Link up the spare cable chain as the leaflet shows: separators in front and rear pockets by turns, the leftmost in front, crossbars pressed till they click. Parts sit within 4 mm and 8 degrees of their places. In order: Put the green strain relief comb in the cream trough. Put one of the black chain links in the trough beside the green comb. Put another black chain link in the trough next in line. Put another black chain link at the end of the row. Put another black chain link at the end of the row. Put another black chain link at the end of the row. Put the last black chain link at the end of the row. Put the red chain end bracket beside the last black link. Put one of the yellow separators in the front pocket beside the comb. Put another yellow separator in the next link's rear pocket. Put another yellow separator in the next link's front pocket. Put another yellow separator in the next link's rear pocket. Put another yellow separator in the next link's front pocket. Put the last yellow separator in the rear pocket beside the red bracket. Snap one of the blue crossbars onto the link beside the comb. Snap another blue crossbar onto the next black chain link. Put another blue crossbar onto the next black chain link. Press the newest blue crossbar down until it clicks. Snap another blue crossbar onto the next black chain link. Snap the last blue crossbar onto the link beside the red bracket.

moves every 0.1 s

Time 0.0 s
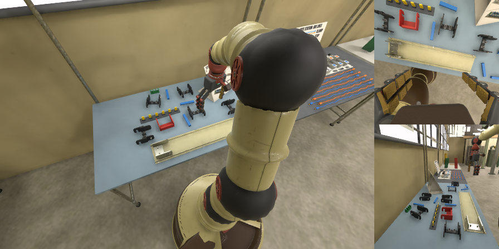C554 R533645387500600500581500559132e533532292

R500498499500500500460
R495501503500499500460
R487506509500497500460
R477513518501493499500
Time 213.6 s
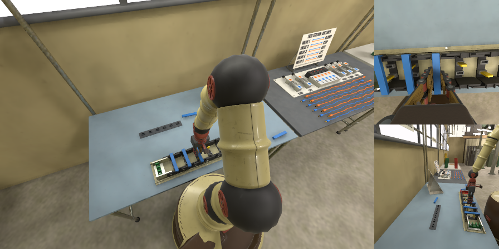C553 R520711349500600499593500536019e527547306

R501500499500500500514
hold
R501499499
hold
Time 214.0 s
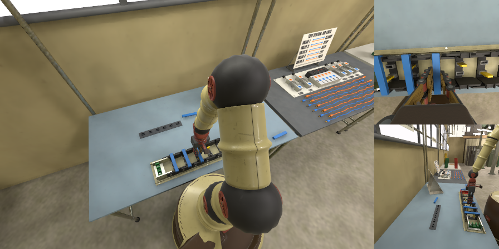C554 R520711348500600500593500536019e528547304

hold
R500499499
hold
hold
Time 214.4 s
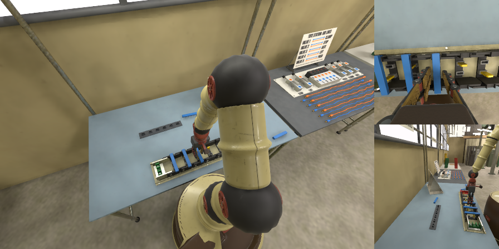C554 R520711348500600499593500536033e528547305

R501497499
R501491499
R501485499501500501487
R501487499
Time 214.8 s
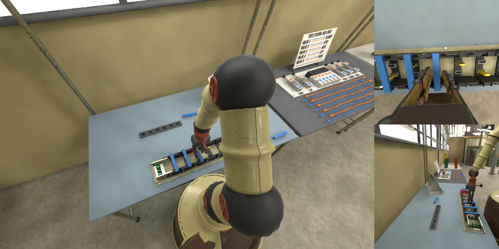C554 R520708348500600500593500536033e528546301

R501492499
hold
hold
hold
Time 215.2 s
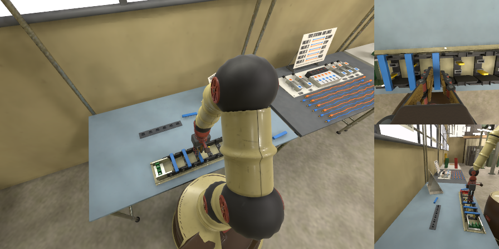C554 R520706348500600500593500536020e529545300

R500499499500500500480
hold
hold
hold
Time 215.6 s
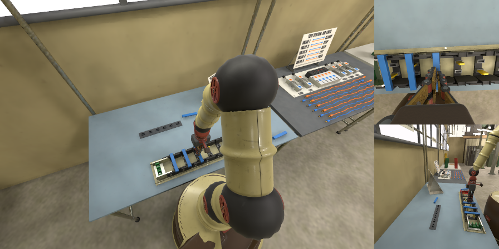C554 R520706348500600500593500536002e528545300

hold
hold
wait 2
R501500499
R501502499
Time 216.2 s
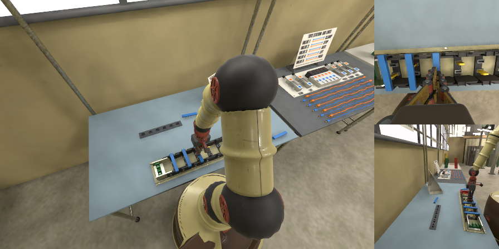C554 R520706348500600500593500536000e528545300

R501504499
R501505499
R501505499
R500505499
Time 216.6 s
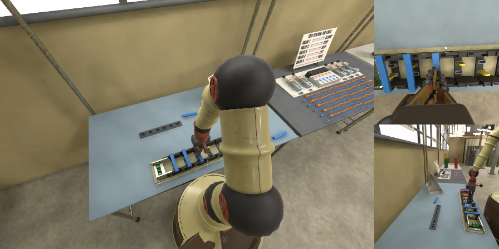C554 R520708348500600500593500536000e528546302

R500508499
R500510499
hold
R500499500
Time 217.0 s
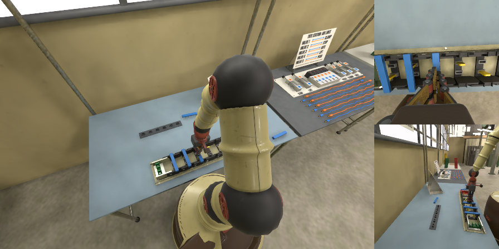C553 R520708349500600500593500536000e528546304

hold
hold
hold
hold
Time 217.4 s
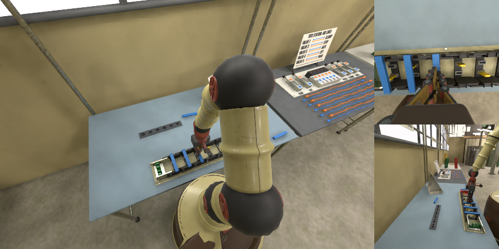C554 R520708349500600500593500536000e528546302

hold
R501499497
R501498498
R501489501
